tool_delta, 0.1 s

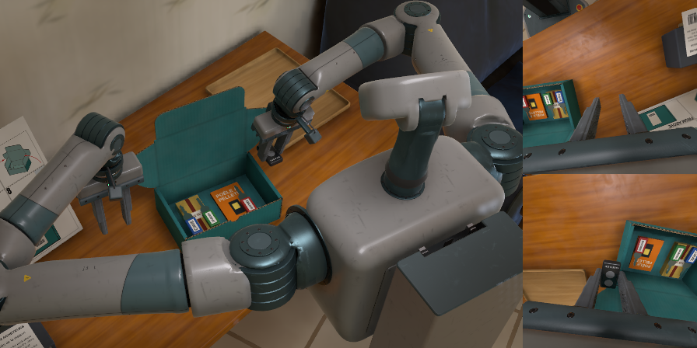R 82 1291 1147, -13 97 22, -85 0 -52, 35. L -241 1238 894, 0 100 0, -87 0 -50, 40. Base. Camera 1420, 4 77 64, 100 -5 0

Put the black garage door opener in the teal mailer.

R506573499500499502491 L500500500 B500500500
